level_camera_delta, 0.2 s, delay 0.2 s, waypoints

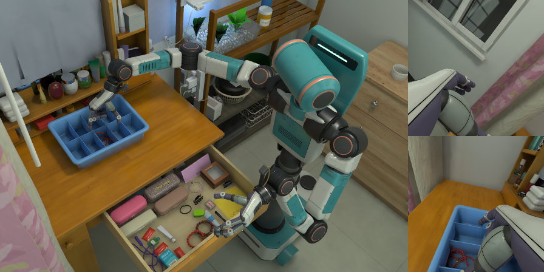R -300 1100 1011, 17 91 -37, -91 0 -41, 64, tips 17 -10 122, 16 103 118, 6 37 86, -9 31 78, -19 32 70. L 124 998 580, -97 26 4, 3 -4 100, 93, tips 15 10 122, 21 -103 119, 4 -105 123, -13 -106 119, -28 -102 98. Camera 1994, 6 75 66, 100 -8 0

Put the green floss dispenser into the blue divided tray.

R507498497500500500493t498507500i500496502m500499500r500500499l500501500 L498501501
